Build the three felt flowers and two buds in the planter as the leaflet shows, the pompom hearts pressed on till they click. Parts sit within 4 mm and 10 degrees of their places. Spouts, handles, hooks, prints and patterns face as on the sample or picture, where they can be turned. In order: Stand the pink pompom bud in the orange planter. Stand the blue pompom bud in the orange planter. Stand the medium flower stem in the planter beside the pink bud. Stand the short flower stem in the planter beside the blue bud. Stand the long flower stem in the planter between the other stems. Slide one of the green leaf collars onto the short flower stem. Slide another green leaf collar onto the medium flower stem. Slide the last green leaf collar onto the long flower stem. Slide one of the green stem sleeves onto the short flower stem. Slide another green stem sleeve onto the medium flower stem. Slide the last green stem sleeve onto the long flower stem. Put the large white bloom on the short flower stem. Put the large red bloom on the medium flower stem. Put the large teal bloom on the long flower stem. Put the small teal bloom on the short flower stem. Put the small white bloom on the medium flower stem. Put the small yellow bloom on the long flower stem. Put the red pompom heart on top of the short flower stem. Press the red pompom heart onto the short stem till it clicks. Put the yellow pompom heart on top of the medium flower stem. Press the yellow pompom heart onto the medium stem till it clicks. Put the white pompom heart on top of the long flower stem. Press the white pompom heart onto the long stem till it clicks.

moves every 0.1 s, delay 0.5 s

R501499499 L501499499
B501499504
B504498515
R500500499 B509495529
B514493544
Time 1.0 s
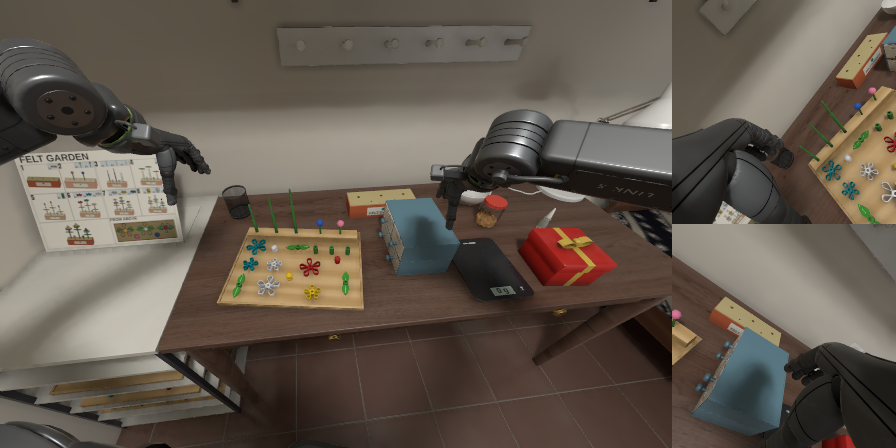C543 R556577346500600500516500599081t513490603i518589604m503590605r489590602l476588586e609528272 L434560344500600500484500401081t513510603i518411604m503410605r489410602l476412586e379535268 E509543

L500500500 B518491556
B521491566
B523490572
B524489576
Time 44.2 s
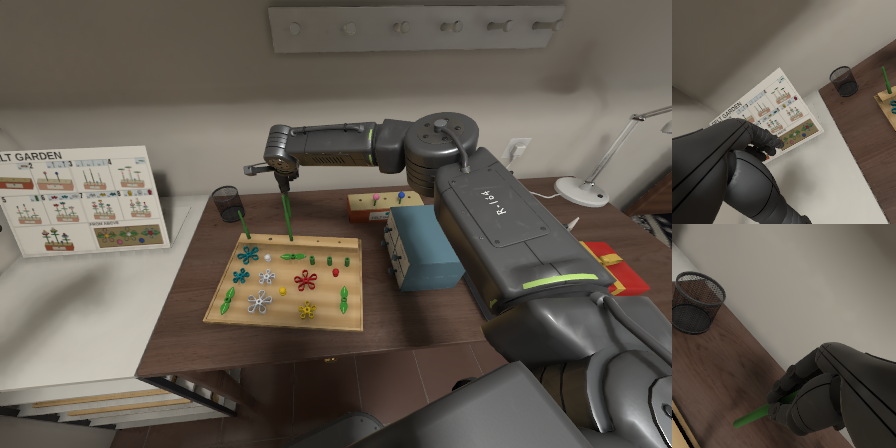C546 R468602389500600500475500597000t513534604i520543605m504549605r492534549l483532545e540545330 L385558296500600500535500406081t513510603i518411604m503410605r489410602l476412586e376533202 E479546

R568496517500497500500e542500496
R568497510500497500500
R565498505500496500500
R558501503
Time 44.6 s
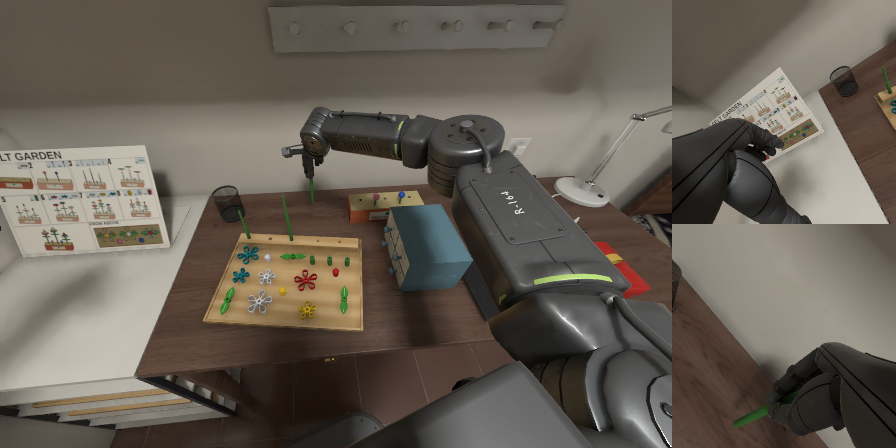C546 R486600402499600500471500596000t513534604i520543605m504549605r492534549l483532545e550546330 L385558296500600500535500406081t513510603i518411604m503410605r489410602l476412586e376533202 E479546

R548504502
R533508501500499500500
R520509500
R510508499
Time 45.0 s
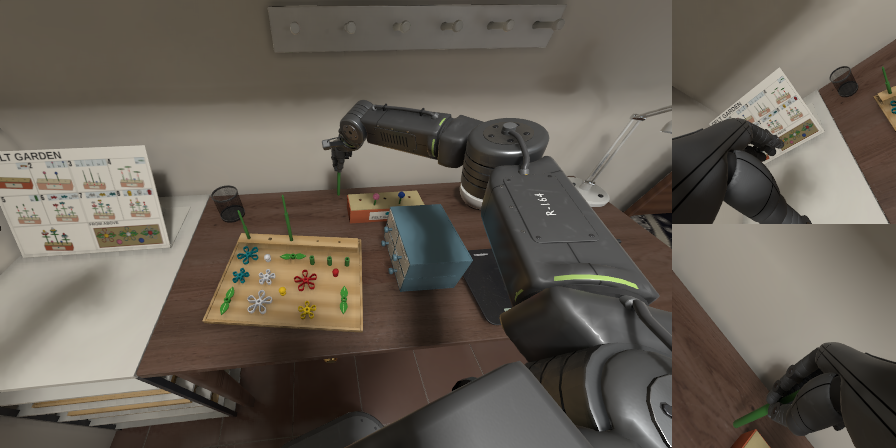C546 R508599407499600500468500595000t513534604i520543605m504549605r492534549l483532545e564546328 L385558295500600500535500406081t513510603i518411604m503410605r489410602l476412586e376533202 E479546

hold
hold
hold
R500499499
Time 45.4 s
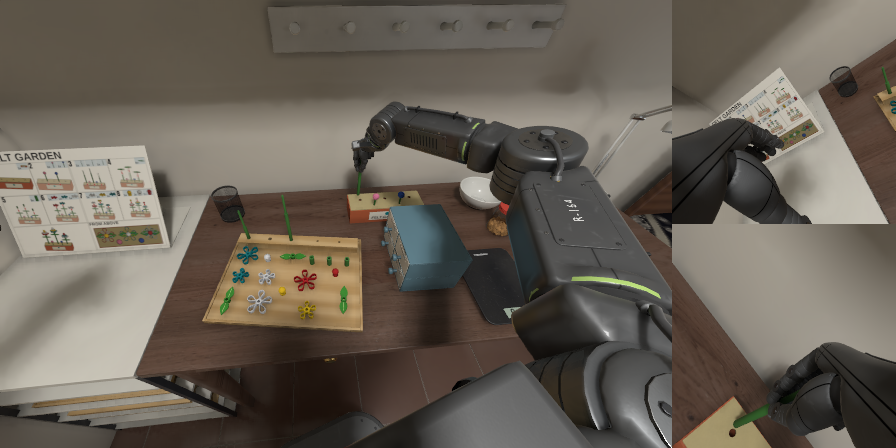C546 R520601408499600500466500594000t513534604i520543605m504549605r492534549l483532545e573548326 L385558296500600500535500406081t513510603i518411604m503410605r489410602l476412586e375533202 E479546

hold
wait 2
R499499498
hold
hold
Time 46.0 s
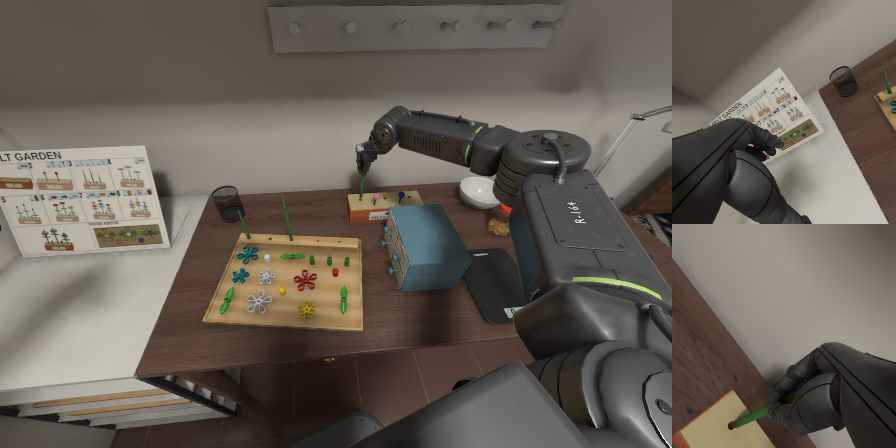C546 R521602408500600500466500594000t513534604i520543605m504549605r492534549l483532545e573548326 L385558296500600500535500406081t513510603i518411604m503410605r489410602l476412586e375533202 E479546

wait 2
R500501497
R499503496501500500500
R500504496
R500505497
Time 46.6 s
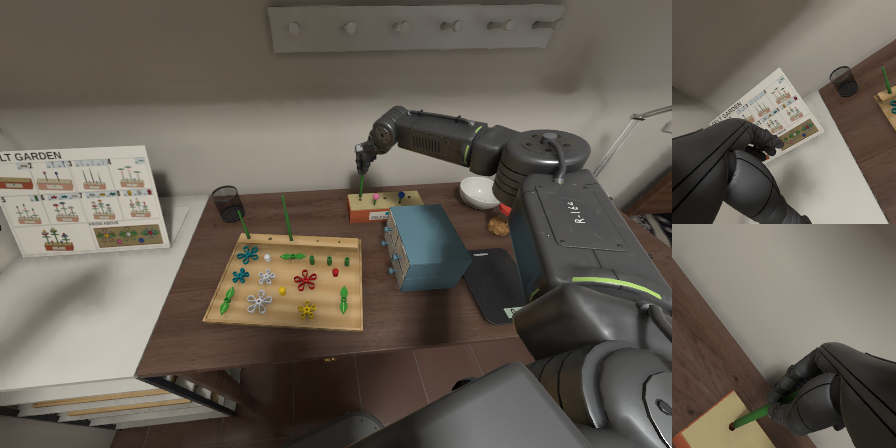C546 R521602408500600500466500594000t513534604i520543605m504549605r492534549l483532545e573548326 L385558296500600500535500406081t513510603i518411604m503410605r489410602l476412586e375533202 E479546

R501505498
R501505500
R501504500
R501503500
R501503499
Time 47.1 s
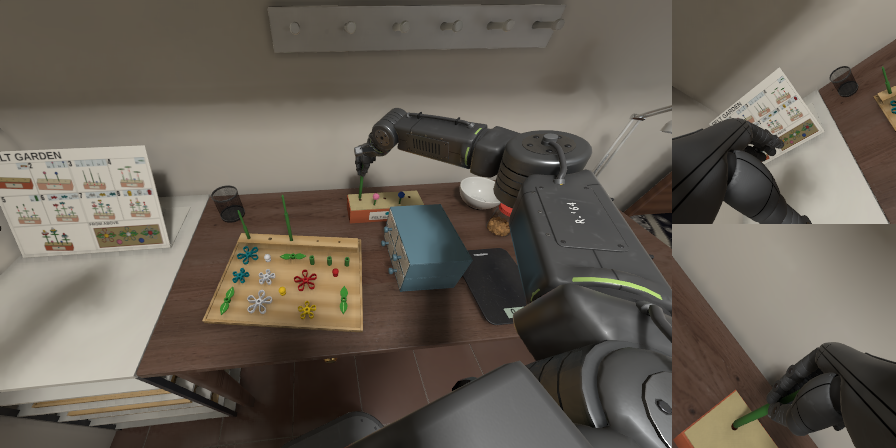C546 R520604407500600501466499594000t513534604i520543605m504549605r492534549l483532545e574548325 L385558296500600500535500406081t513510603i518411604m503410605r489410602l476412586e375533202 E479546

R500502499
hold
R500500499
hold
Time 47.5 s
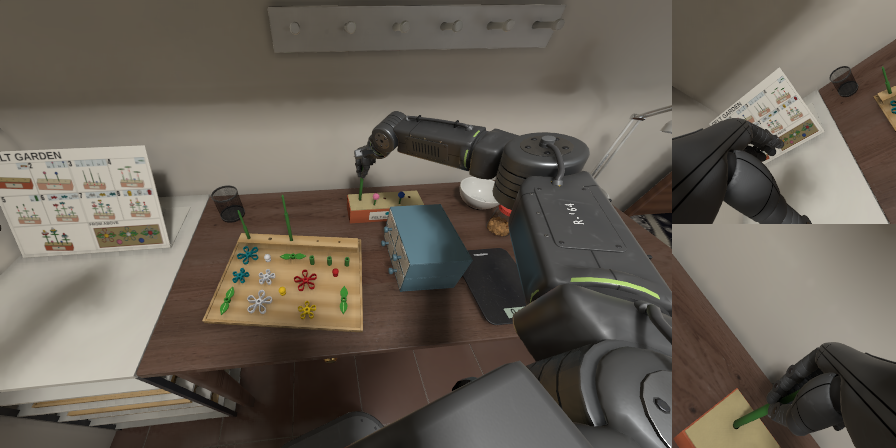C546 R520605407500600501466499594000t513534604i520543605m504549605r492534549l483532545e573549326 L385558296500600500535500406081t513510603i518411604m503410605r489410602l476412586e375533202 E479546

hold
hold
R501506499
R501513499
R501517499
